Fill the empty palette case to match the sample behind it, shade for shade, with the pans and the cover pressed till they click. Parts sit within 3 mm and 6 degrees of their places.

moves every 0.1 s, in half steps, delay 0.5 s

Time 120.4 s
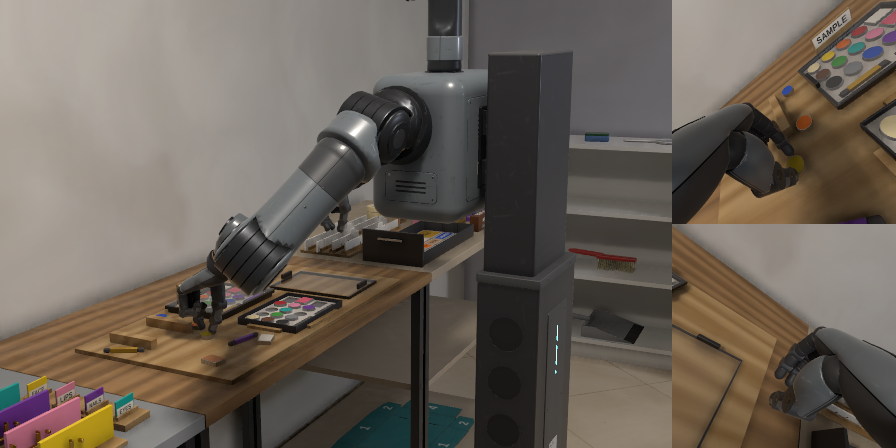C513 R491622797498600500419498558016t517530624i525563624m506563624r487540567e598583757 L427646676500600500588500453006t517470624i525438625m506457574r487460567e463586575

Lt501497500i500503500
R500500500 Lt500495500i499505500
hold
Lt500494500i499507500
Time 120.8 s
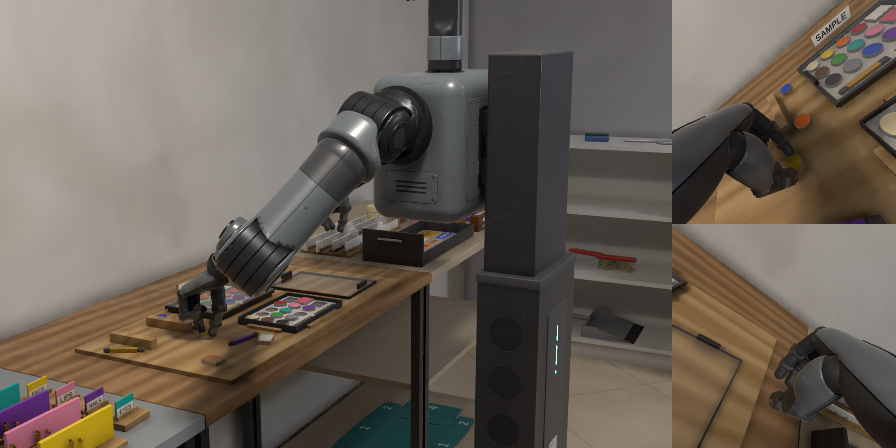C513 R491622797498600500419498558016t517530624i525563624m506563624r487540567e598583757 L427648676499600501588501453006t517470624i525438625m506457574r487460567e463586575

Lt500493499i499508499
Lt500493499i499509499
Lt501497499i500505498
Lt501493498i499508497m500500499r500500499
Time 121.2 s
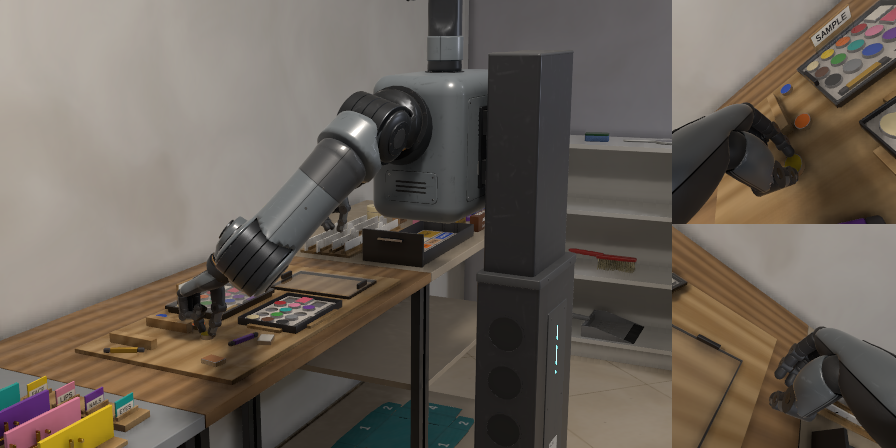C513 R490622797498600500419498558016t517530624i525563624m506563624r487540567e598583758 L427647676499600501588501453004t516469624i525439626m506457574r487460567e463586575

Lt502489496i499511495m500500497r500500497
Lt502487496i499513495
Lm500500497r500500497
Lm500500497r500500497
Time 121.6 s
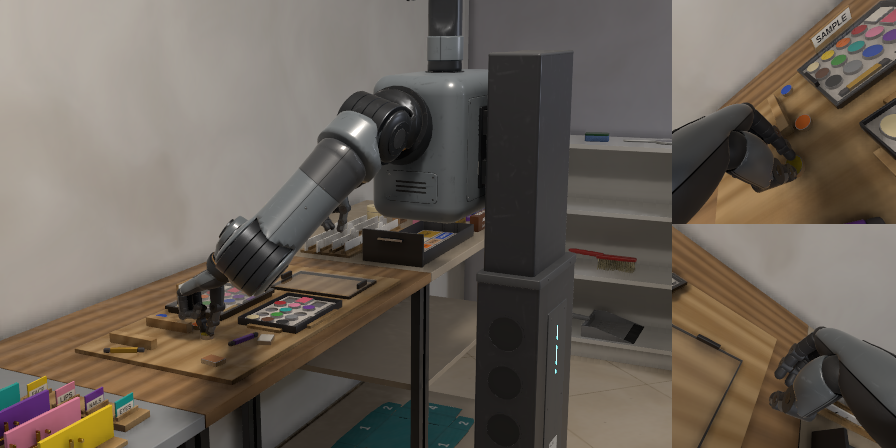C513 R491622797498600500419498558016t517530624i525563624m506563624r487540567e598583758 L427647676499600501588501453000t516465624i524444626m506457574r487460567e463586575

Lm500500497r500500497
L502504496
L502502496m500500497r500500497
L501490497
L503474501
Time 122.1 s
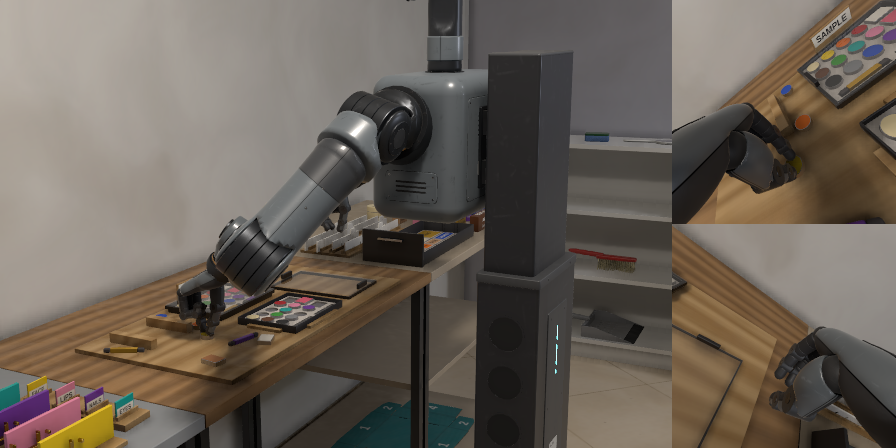C513 R491622797498600500419498558016t517530624i525563624m506563624r487540567e598583758 L427647676499600501588501453000t516466624i524444626m506457571r487460564e463586575

L514462517m500500497r500499498
L527462537e486508529
L543472558e487522549
R501500502 L554486570m500499499r500499499e493534565
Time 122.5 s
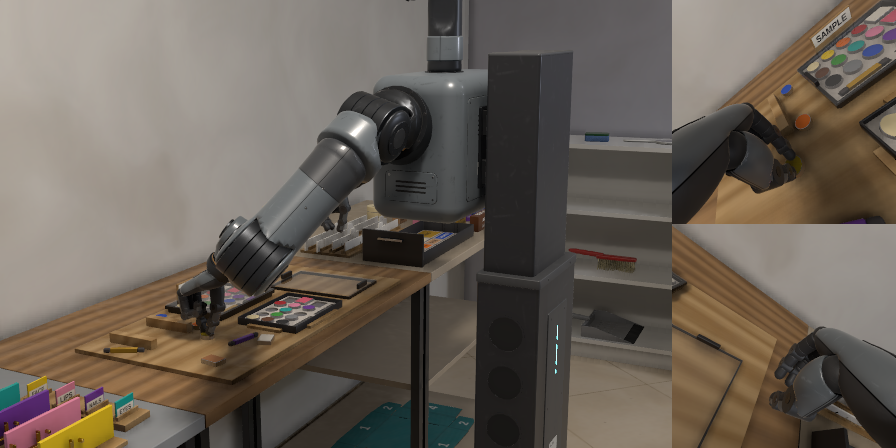C513 R490622797498600500419498558016t517530624i525563624m506563624r487540567e598583758 L427647676499600501588501453000t515465624i524444626m506457568r487460561e463586575

L557496575e497538574
L557498575e501536577
L557500575e506532578
L554504570e510526575
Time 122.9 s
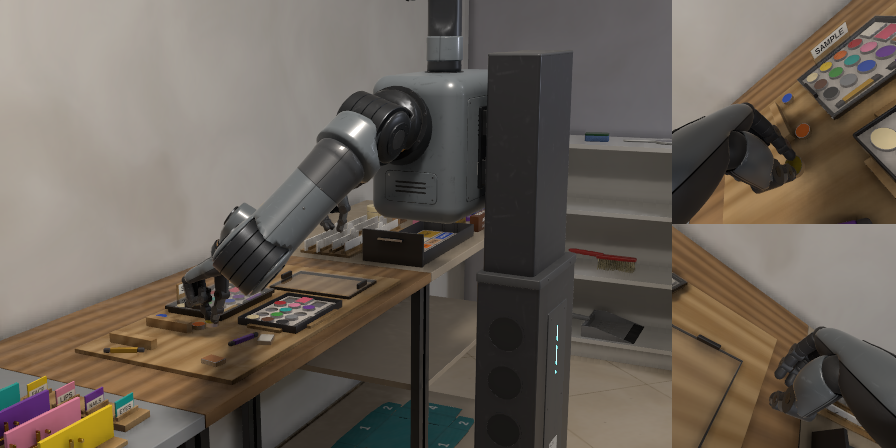C513 R490622797498600500419498558016t517530624i525563624m506563624r487540567e598583758 L430640679500600501588501453000t515465624i524444626m506456565r487459558e461586578

L541516550
L523524528
R499500498 L509516511
hold
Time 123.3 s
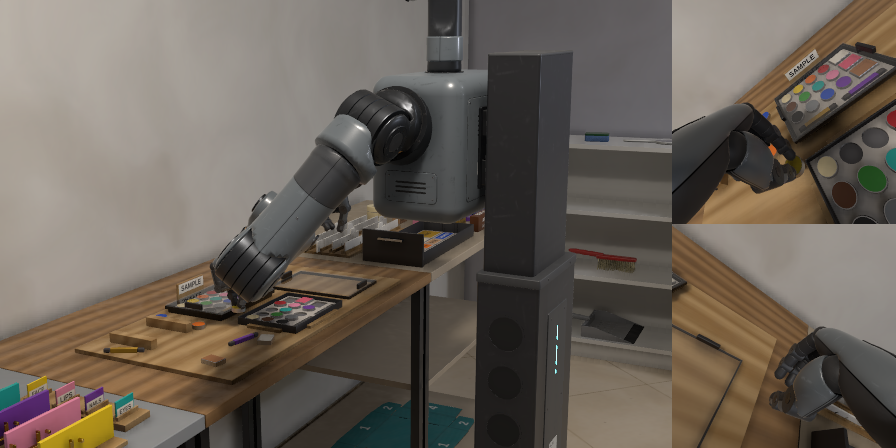C513 R491622797498600500419498558016t517530624i525563624m506563624r487540567e598583758 L442639695500600500588501453000t515465624i524444626m506456564r487458557e461594593

hold
hold
L500508500
L499516503
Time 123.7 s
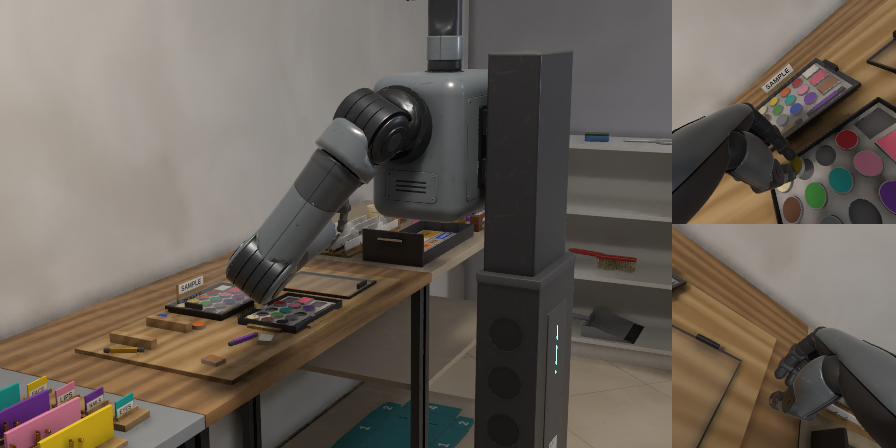C513 R491622797498600500419498558016t517530624i525563624m506563624r487540567e598583757 L451642707499600500588500453000t515465624i524444626m506456564r487458557e463599605

L501518502
L500514500
hold
L500502500
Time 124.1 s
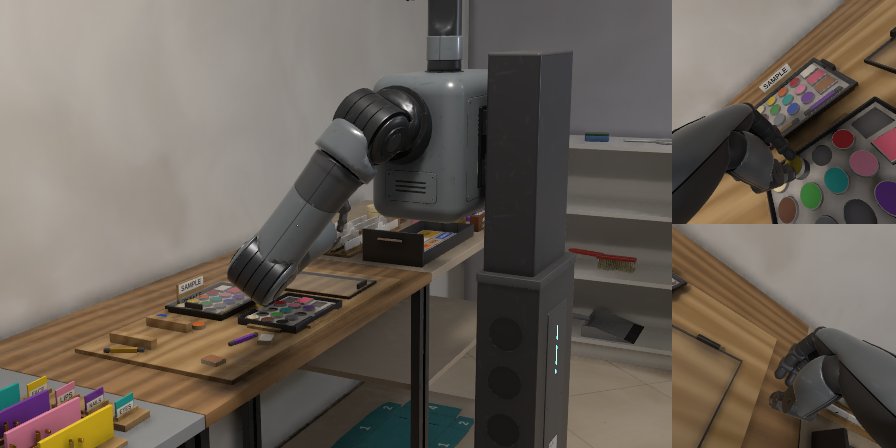C513 R490622797498600500419498558016t517530624i525563624m506563624r487540567e598583758 L451643707500600500588501453000t515465624i524444626m506456564r487458557e463599605

hold
hold
L500518500
L500532500
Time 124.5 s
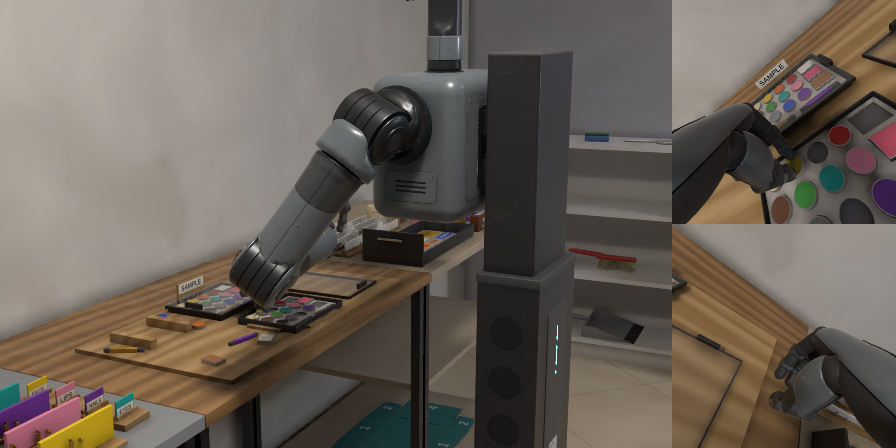C513 R490622797498600500419498558016t517530624i525563624m506563624r487540567e598583757 L451646707500600500588500453000t515465624i524444626m506456564r487458557e464599605

L502536499
hold
R496504505 L502518499
L502504499e496498501
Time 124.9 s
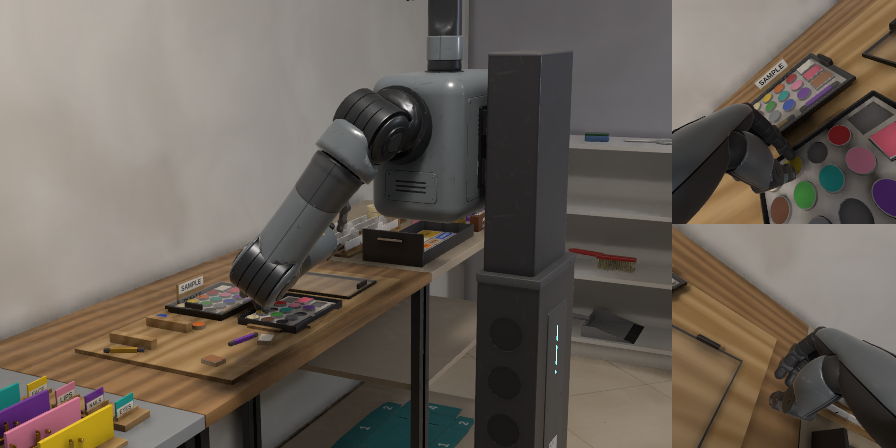C513 R490622797498600500419498558016t517530624i525563624m506563624r487540567e598583757 L451646707500600500588501453000t515465624i524444626m506456564r487458557e464599605

L502500499
hold
L502500499
R499500498 L501500497
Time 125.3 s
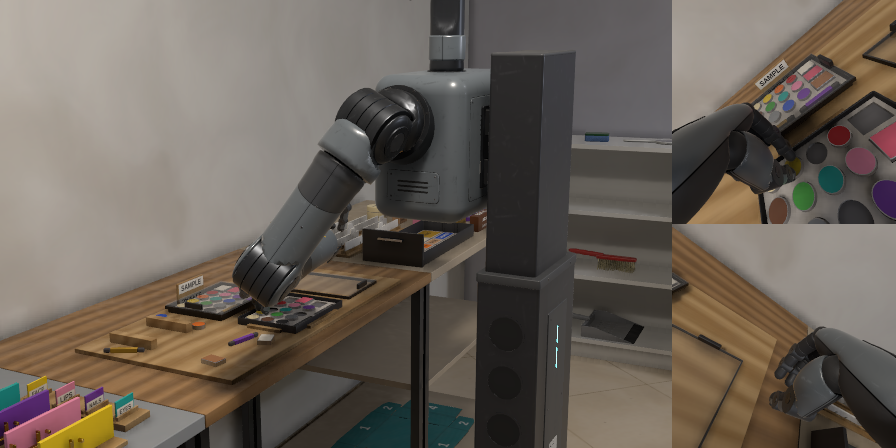C513 R491621796498600501419498558016t517530624i525563624m506563624r487540567e598583757 L451647707498600502588502453000t514466624i524445625m506456564r487458557e465600605

Lr500499499
R500500500 Lt503491497i499508496m500500502r500500502
L500498500t503498499i500499499m500501507r500501505
Lt503503499i501494499m500501508r500502509
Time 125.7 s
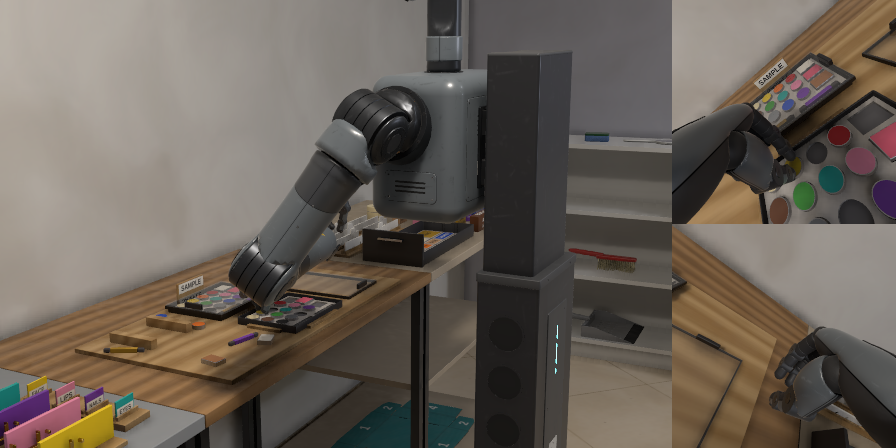C513 R491622797498600500419499558016t517530624i525563624m506563624r487540567e598583758 L451647707499600500588501453000t514466624i524445626m506456564r487458557e464599606

L500496500t503504500i501493500m500500506r500502507
L500490500t502504500m500500505r500501505
L496482498t500502500i500498500
L473476485
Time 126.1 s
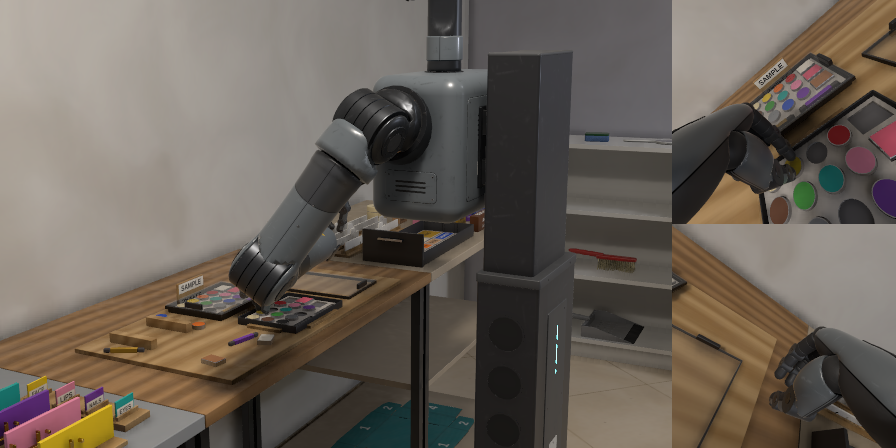C513 R490622797498600500419498558016t517530624i525563624m506563624r487540567e598583757 L451647707500600501588501453000t514466624i524445626m506456564r486457557e464599605

L447476471
L424486459e477472458
L411496454e475468452
L407500451e480468453
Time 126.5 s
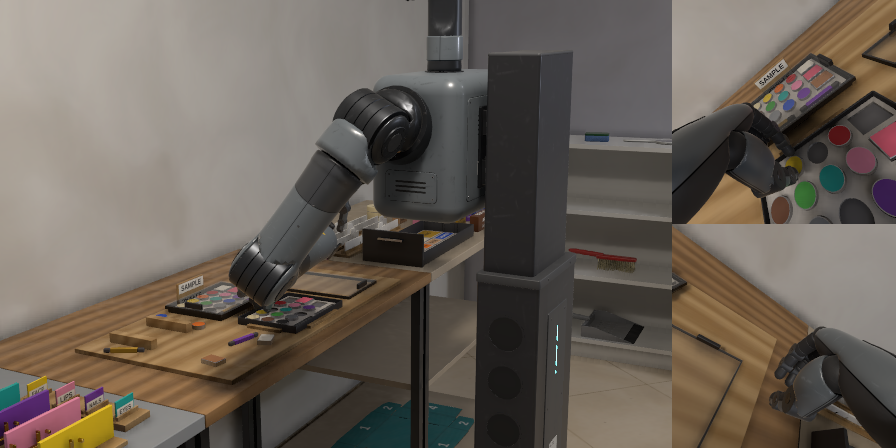C513 R490622797498600500419498558016t517530624i525563624m506563624r487540567e598583757 L451646707500600500588501453005t517469623i525438625m506456572r487460566e464599605

L413506453e487470458
L432516464
L459526479
L482526491
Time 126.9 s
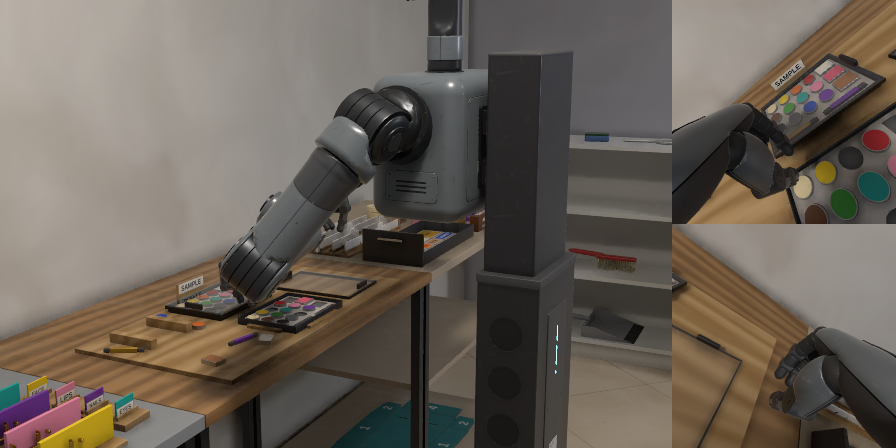C513 R491622797498600500419498558016t517530624i525563624m506563624r487540567e598583758 L441641702500600500588501453006t517470623i525438625m506457574r487460567e460595599

L494518499
L500514500
L502514499
hold
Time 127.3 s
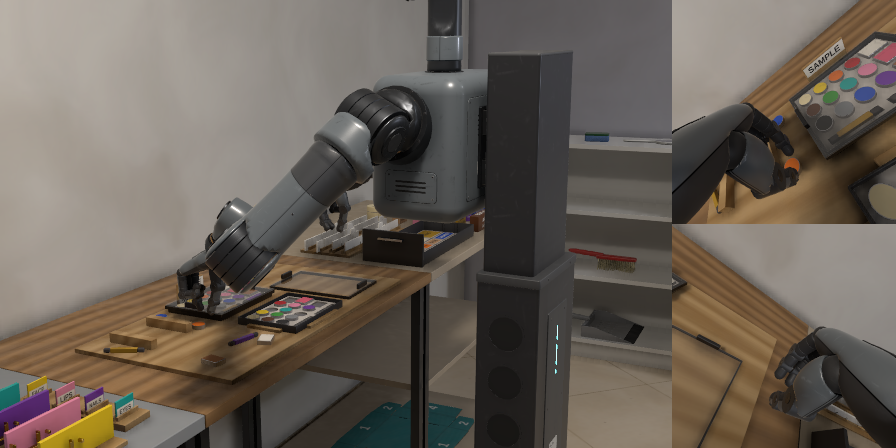C513 R490622797498600500419498558016t517530624i525563624m506563624r487540567e598583758 L423642692500600501588500453006t517470623i525438625m506457574r487460567e457589591

hold
Lt500498500i500501500
Lt500496500i500504500
hold
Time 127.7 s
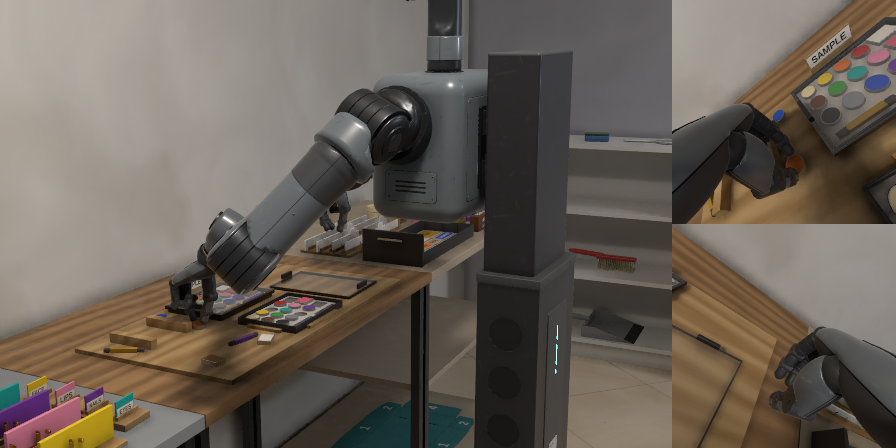C513 R490622797498600500419498558016t517530624i525563624m506563624r487540567e598583758 L420647691500600501588501453006t517470623i525438625m506457574r487460567e458590590

Lt500495500i500504500
Lt500495500i499506500
hold
Lt500495500i499507499
Lt500499500i499507499
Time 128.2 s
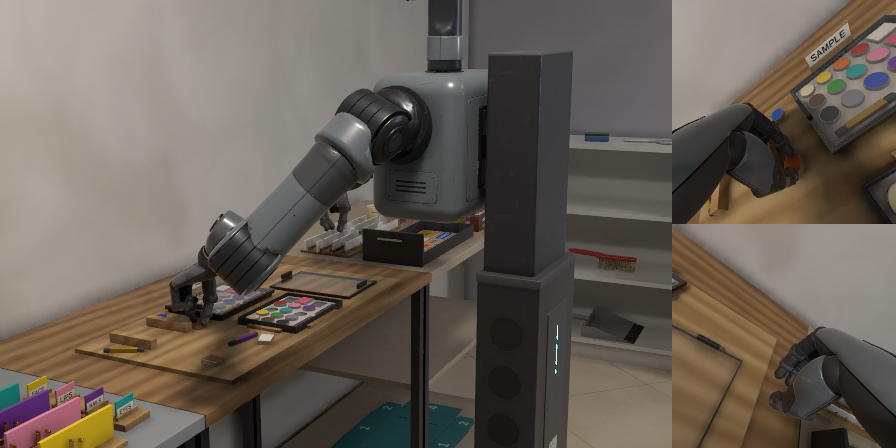C513 R490622797498600500419498558016t517530624i525563624m506563624r487540567e598583758 L420647691499600501588501453004t517469624i525439625m506457574r487460567e458590590

Lt501495498i500507497r500500499
Lt501491497i499510496m500500497r500500497
Lt502488496i499512495
Lm500500497r500500497
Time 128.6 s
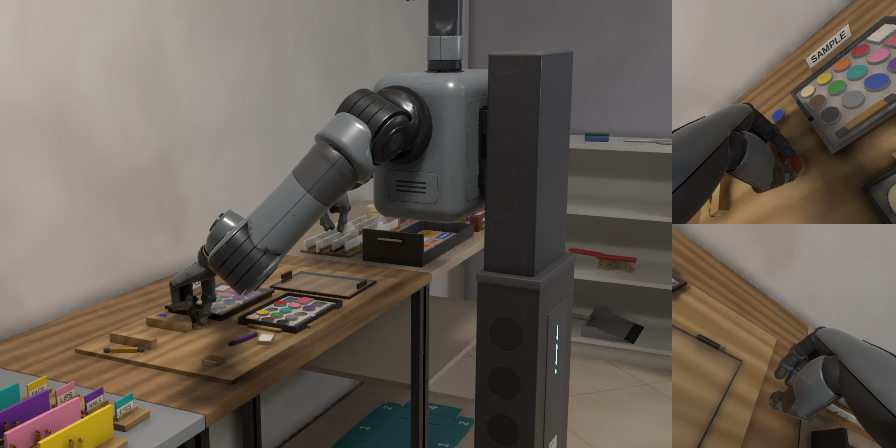C513 R491622797498600500419498558016t517530624i525563624m506563624r487540567e598583758 L420647691499600501588501453000t516465624i524443626m506457574r487460567e458590590

Lm500500497r500500497
L501504497m500500497r500500497
L501500497m500500497r500500497
L501478497
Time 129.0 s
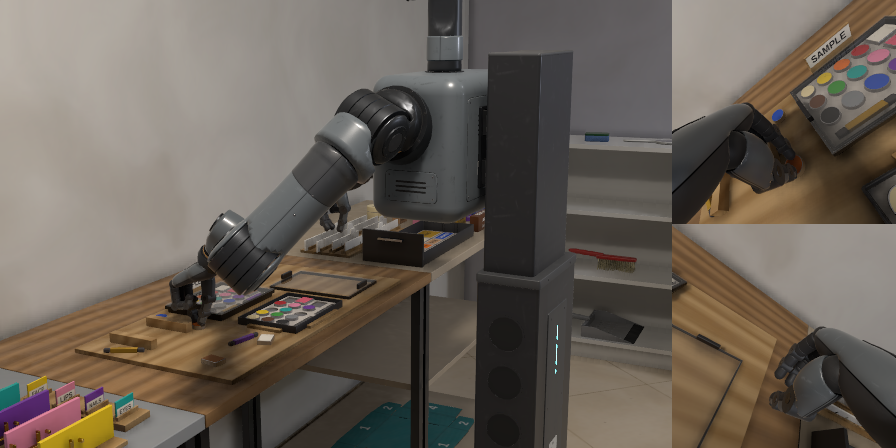C513 R491622797498600500419498558016t517530624i525563624m506563624r487540567e598583758 L420647691499600501588501453000t516465624i524443626m506457573r487460565e458590590

L504456502m500500497r500499497
L523456516
L547470531e495506525
L567484546m500499498r500499498e501516540
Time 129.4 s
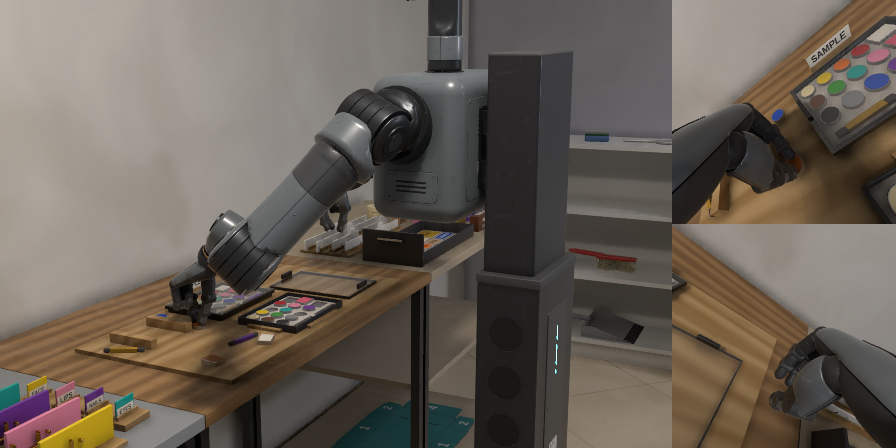C513 R491622797498600500419498558016t517530624i525563624m506563624r487540567e598583758 L420647691499600501588501453000t516465624i524443626m506456569r487460561e458590590

L576494555e508526552
L581498556e513528559
L580498555e514526560
L580500555e518524563
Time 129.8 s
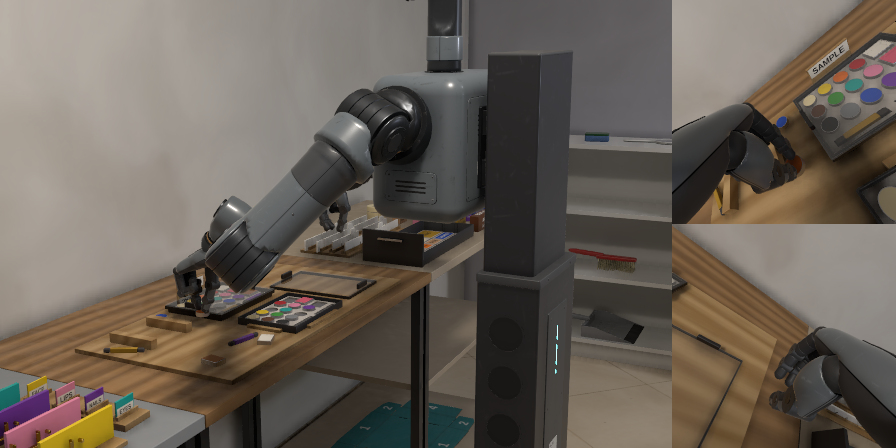C513 R490622797498600500419498558016t517530624i525563624m506563624r487540567e598583758 L424640693500600501588501453000t516465624i524443626m506456566r487459558e457589590

L575506551e520522559
L556516537e519516543
L533526521
L513518508
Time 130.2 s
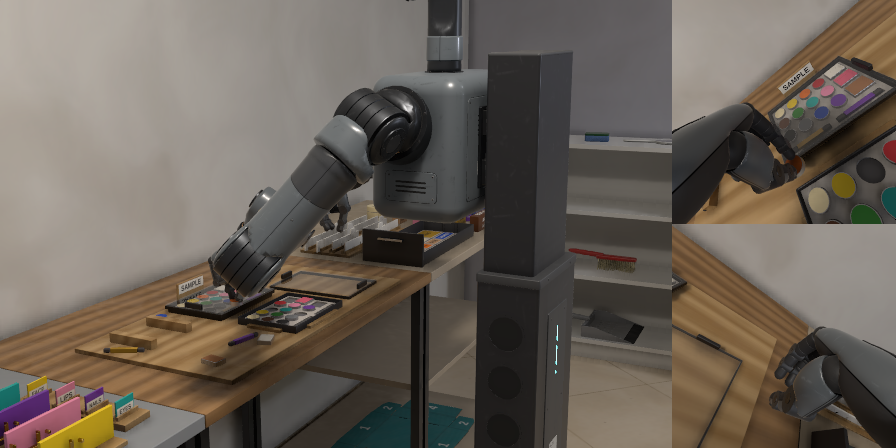C513 R490622797498600500419498558016t517530624i525563624m506563624r487540567e598583758 L441639705499600500588501453000t516465624i524443626m506455564r487458556e458594601

L504506502
hold
hold
L500508500
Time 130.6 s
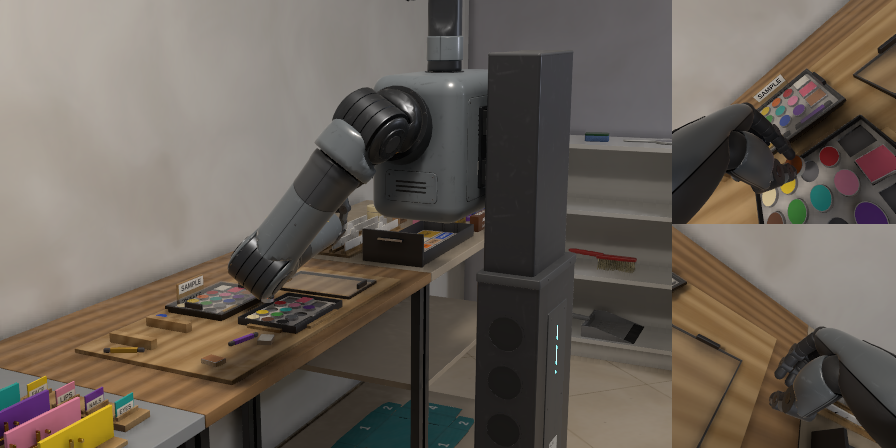C513 R491622797498600500419498558016t517530624i525563624m506563624r487540567e598583758 L454640714499600500588501453000t516465624i524443626m506455564r487458556e463599613

L500516500
L500516500
L500512500
L500508500
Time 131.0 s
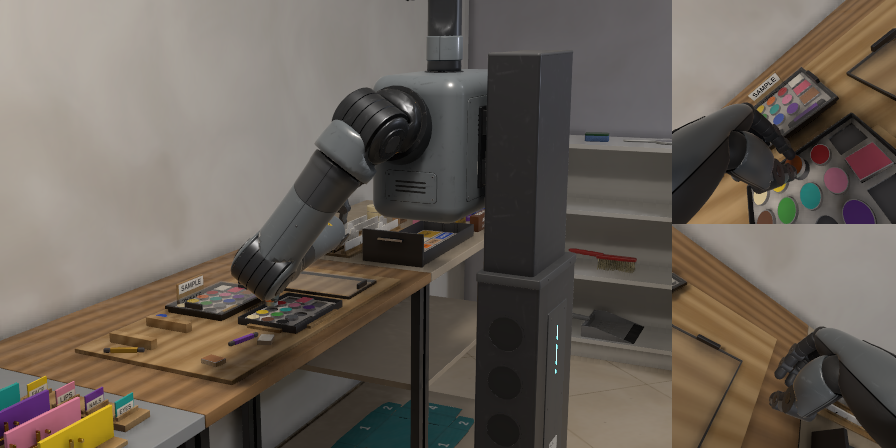C513 R490622797498600500419498558016t517530624i525563624m506563624r487540567e598583758 L456643715500600500588501453000t516465624i524443626m506455564r487458556e464600614

hold
hold
L500518500
L500532500
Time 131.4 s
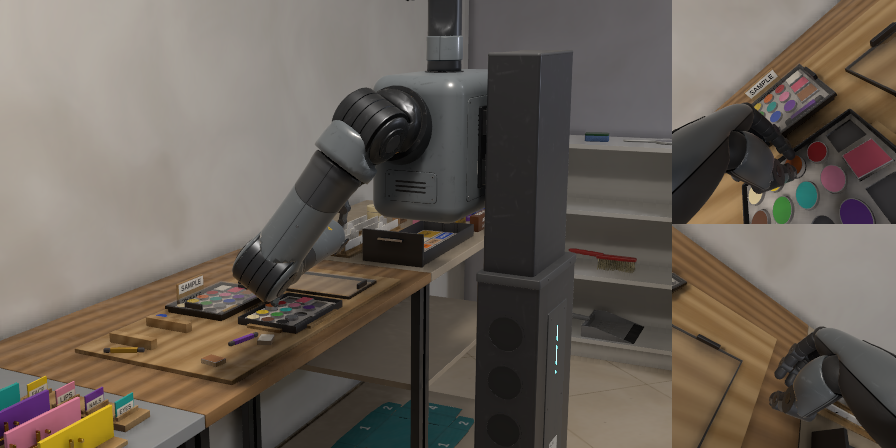C513 R490622797498600500419498558016t517530624i525563624m506563624r487540567e598583758 L456646715500600500588501453000t516465624i524443626m506455564r487458556e464600614

L502536499
hold
L502518499
L502502499
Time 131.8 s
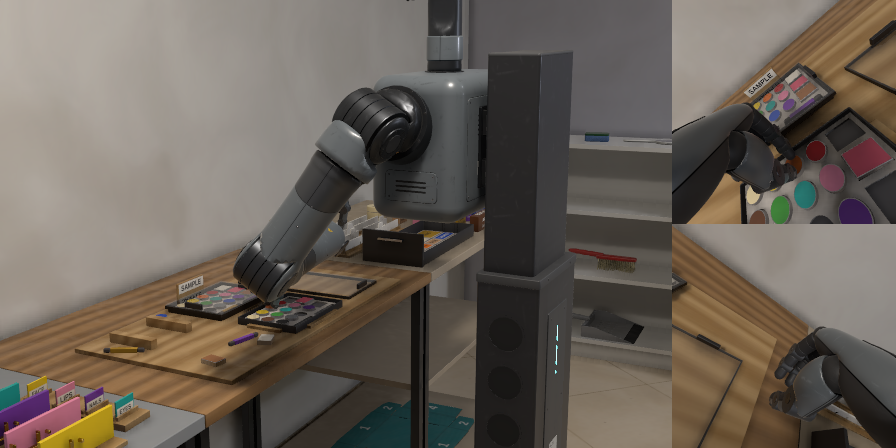C513 R490622797498600500419498558016t517530624i525563624m506563624r487540567e598583758 L456646715499600501588501453000t516466624i524444625m506455564r487458556e465600614

R499502503 L502500499
hold
hold
R497498499 L501500497
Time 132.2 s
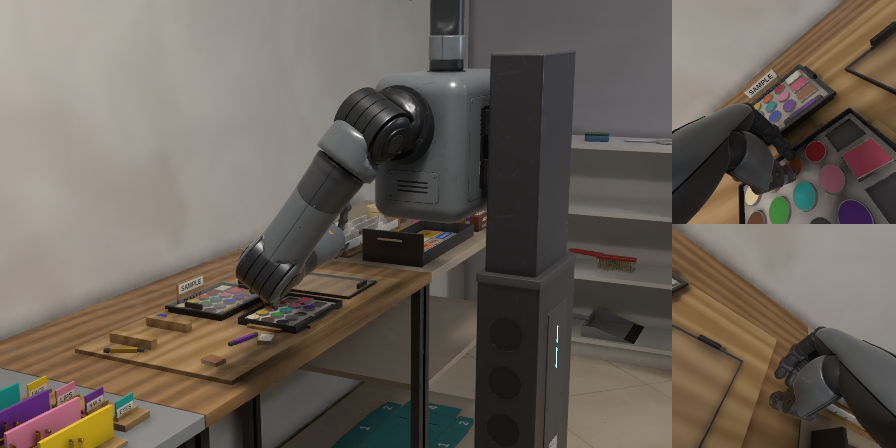C513 R491622796498600501419498558016t517530624i525563624m506563624r487540567e598583757 L455647715499600502588502453000t515467624i524445625m506455564r487458556e465600614

Le493496500
hold
hold
Lm500500499r500499500
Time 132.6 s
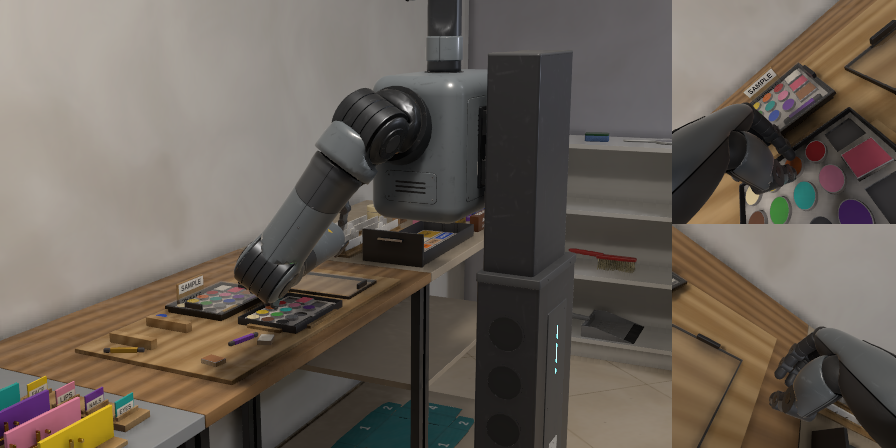C513 R491622797498600500419498558016t517530624i525563624m506563624r487540567e598583757 L456647715499600501588501453000t515466624i524444625m506455564r487458556e465601614

L500498500t502492497i499507496m500500501r500500502
Lt502498499i500500499m500500506r500501505
L500496500t502503500i501495500m500501510r500500507
R502500499 L500488500t502504500i501494500r500502508
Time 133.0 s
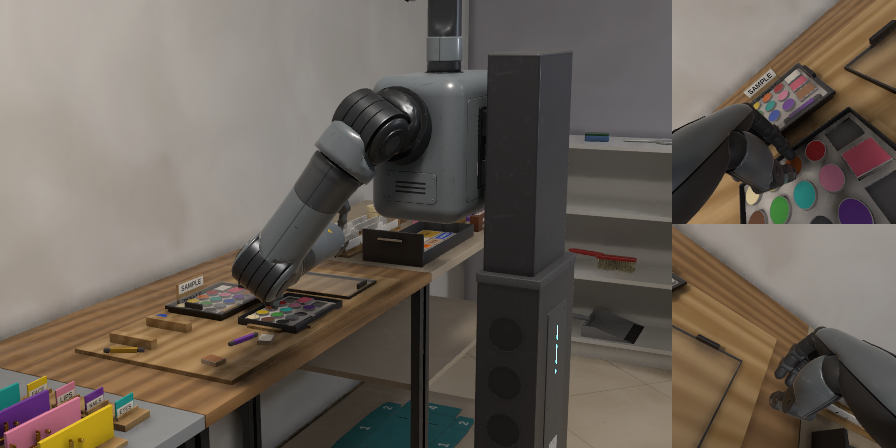C513 R490622797498600500419498558016t517530624i525563624m506563624r487540567e598583758 L456647715499600501588501453000t515466624i524444625m506455564r487458556e464600614

L497480499t501504500m500500505r500501505
L481468496t500502500r500501503
L458460492
L433470487
L414486483i500501500
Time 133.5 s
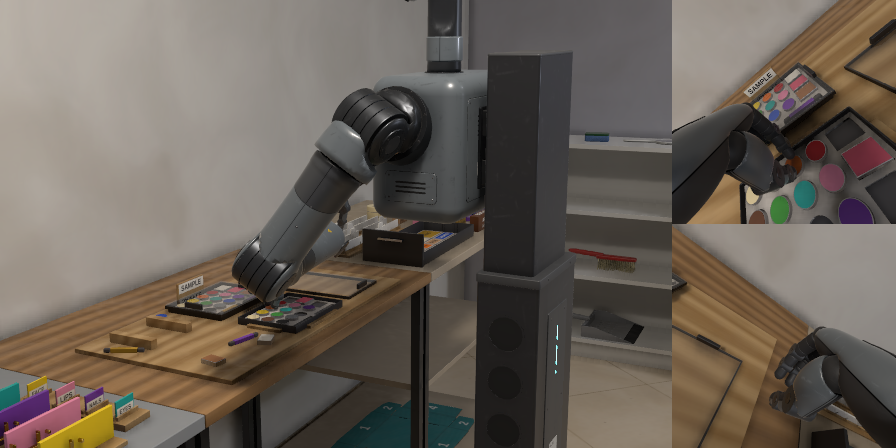C513 R490622797498600500419498558016t517530624i525563624m506563624r487540567e598583758 L456647715500600500588501453000t516466623i524443625m506456568r487459560e464600614

R500500500 L407496483e472472480
L408498485e473472482
L407500483e477476484
L408502482e479478487
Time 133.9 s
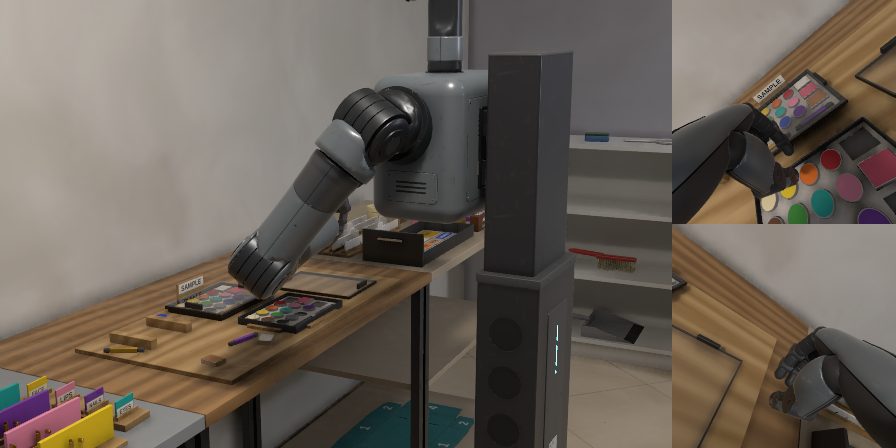C513 R491622797498600500419498558016t517530624i525563624m506563624r487540567e598583758 L451640714500600500588501453007t517470624i525437625m506456575r487460566e462598613

L408502482
L408502482
L410508484
L415518485
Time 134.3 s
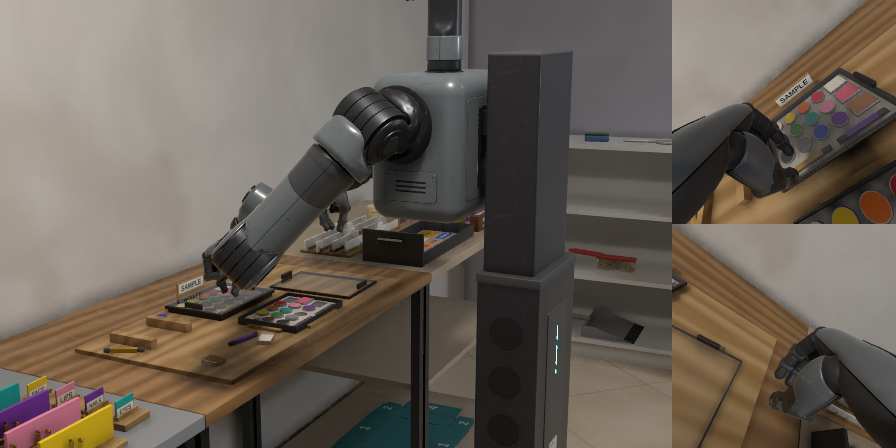C513 R490622797498600500419498558016t517530624i525563624m506563624r487540567e598583757 L434638711500600500588500453006t517470624i525438625m506456575r487460566e456593608

L445528489
L474534493
L492530498
L500520500
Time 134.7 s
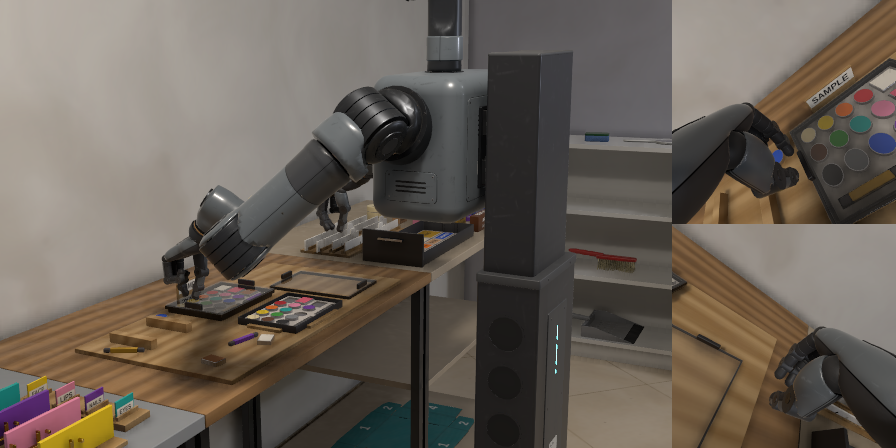C513 R490622797498600500419498558016t517530624i525563624m506563624r487540567e598583757 L413638707500600500588500453006t517470624i525438625m506456575r487460566e452588606

L503516501
L500514500
hold
Li500499500
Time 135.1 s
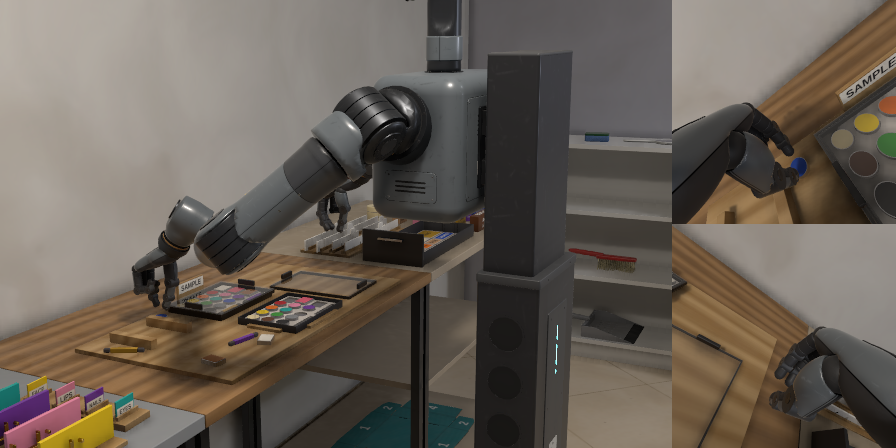C513 R490622797498600500419498558016t517530624i525563624m506563624r487540567e598583757 L398644705500600501589501453006t517470624i525438625m506456575r487460566e451587608

L502504499
hold
Lt500497500i500502500
Lt500495500i500504500
